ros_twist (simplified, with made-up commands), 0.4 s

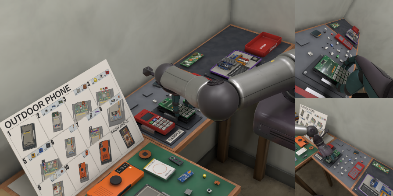R 456 59 39, 0 0 -100, 0 -100 0, 50, tips 15 15 124, 24 80 125, 6 80 125, -10 43 56, -22 42 51. Base. Camera -335 1189 1071, 52 -62 -58, -78 -63 -2

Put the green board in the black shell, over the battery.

twist: {linear: {x: 0.002, y: 0.008, z: -0.006}, angular: {x: 0.00, y: 0.00, z: 0.00}}
gripper: {position: 0.035}
thumb: {thumb_x: 0.000, thumb_y: 0.000, thumb_z: 0.000}
index: {index_x: 0.000, index_y: 0.000, index_z: 0.000}
middle: {middle_x: 0.000, middle_y: 0.000, middle_z: 0.000}
ring: {ring_x: 0.000, ring_y: 0.000, ring_z: 0.000}
little: {little_x: 0.000, little_y: 0.000, little_z: 0.000}
cmd_vel: {linear: {x: 0.000, y: 0.000}, angular: {z: 0.000}}
